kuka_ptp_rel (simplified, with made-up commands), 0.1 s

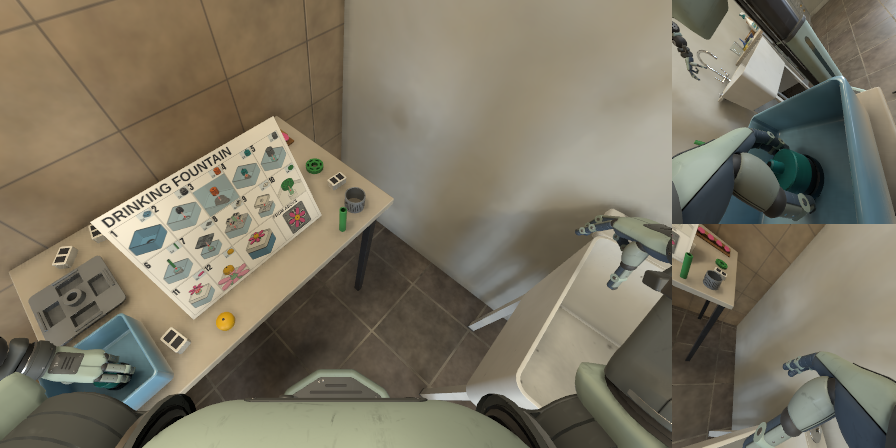R joints 144 10 -75 128 -66 -3 -47, 341 -445 260, 0 0 -100, 100 0 0, 81, tips 13 -11 103, 20 89 104, 5 90 105, -8 34 56. L joints 140 60 -52 102 -23 -44 -153, 182 462 40, 2 1 -100, -1 100 1, 59, tips 12 -4 104, 20 -74 105, 5 -76 105, -9 -34 53. Torso joints 781. Base. Head 0 57. Camera 122 1 701, 54 0 -84, 0 -100 0

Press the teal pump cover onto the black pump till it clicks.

L: PTP_REL {A1 0.22, A2 -0.24, A3 -0.32, A4 0.23, A5 -0.18, A6 -0.01, A7 0.06}
L: GRIP(57.0)
